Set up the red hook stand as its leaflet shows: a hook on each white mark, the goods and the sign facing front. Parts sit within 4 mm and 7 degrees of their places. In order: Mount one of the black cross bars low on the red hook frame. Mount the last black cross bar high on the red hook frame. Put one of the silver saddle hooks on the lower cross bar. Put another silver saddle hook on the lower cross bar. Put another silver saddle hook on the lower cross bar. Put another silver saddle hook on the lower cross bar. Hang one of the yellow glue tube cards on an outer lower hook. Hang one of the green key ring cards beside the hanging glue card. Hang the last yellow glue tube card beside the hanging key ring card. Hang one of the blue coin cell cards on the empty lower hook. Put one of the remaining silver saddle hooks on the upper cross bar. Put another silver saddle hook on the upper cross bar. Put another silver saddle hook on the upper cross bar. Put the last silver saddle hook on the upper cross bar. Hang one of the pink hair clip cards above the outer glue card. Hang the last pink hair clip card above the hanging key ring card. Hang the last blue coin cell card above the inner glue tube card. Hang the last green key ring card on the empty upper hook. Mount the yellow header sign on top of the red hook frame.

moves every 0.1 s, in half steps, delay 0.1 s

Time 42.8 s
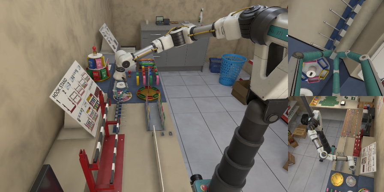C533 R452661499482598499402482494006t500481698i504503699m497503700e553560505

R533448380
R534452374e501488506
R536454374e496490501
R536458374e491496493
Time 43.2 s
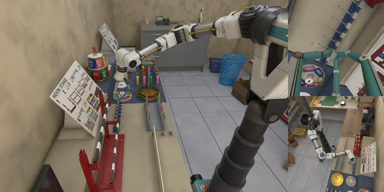C533 R458653479482598500402482493006t500481698i504503699m497503700e555557508

R538462371e486500488
R538464371e479500481
R538464371
R536464372
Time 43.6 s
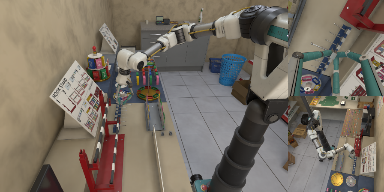C533 R463647459482598500402482494006t500481698i504503699m497503700e553557507

R532466370
R521470368
R509474367
R496482371500500498500e447508427
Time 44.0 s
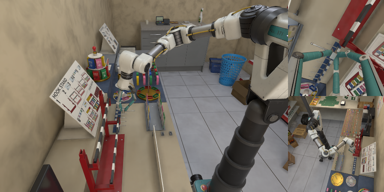C533 R469641433482598499402482493006t500481698i504503699m497503700e547558500

R485488383e448506423
R479500412e460506433
R480510444
R486512474
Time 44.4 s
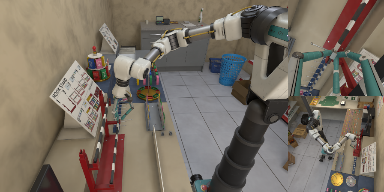C533 R466640414483599500402483494006t500481698i504503699m497503700e538560486

R493508491
R500502498498500502500
hold
hold
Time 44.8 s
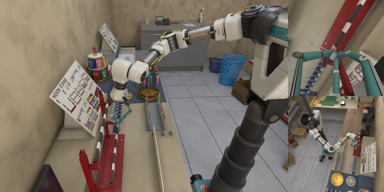C533 R464642412483598499402483494006t500481698i504503699m497503700e536561482

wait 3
R502498498
hold
hold
R498500498500502500500
R496502499500504500500
R496504499
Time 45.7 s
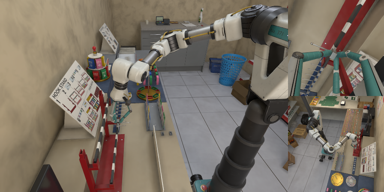C533 R464642412482598499402482494006t500481698i504503699m497503700e537561482

R500506498
R502510498
R502514498
R502510498
